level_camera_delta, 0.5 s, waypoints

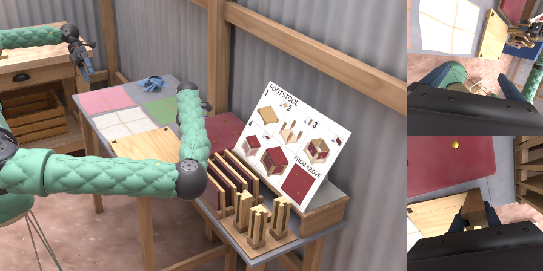R -56 981 1542, 0 100 0, 45 0 -89, 40. L -504 851 1862, 43 76 -49, 37 -64 -67, 110. Base. Camera 1103, 0 53 85, 100 -1 0

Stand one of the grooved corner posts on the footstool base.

R500522500500500500490 L500500500500500500500
